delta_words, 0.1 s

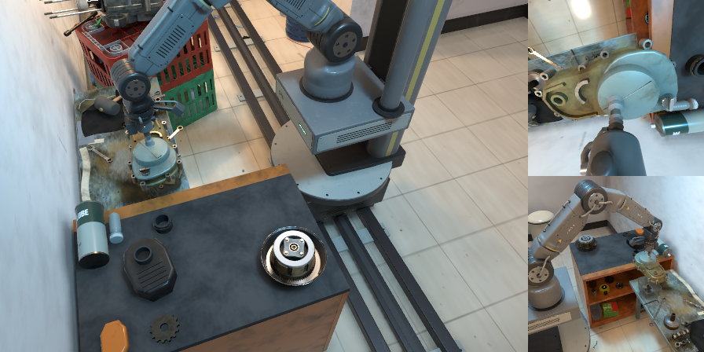R -294 744 733, 0 100 0, 34 0 -94, 0. Base. Camera 946, 0 77 64, 100 0 0

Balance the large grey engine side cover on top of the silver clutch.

R right 45 up 19 near 24 tipaway 0 B500500500
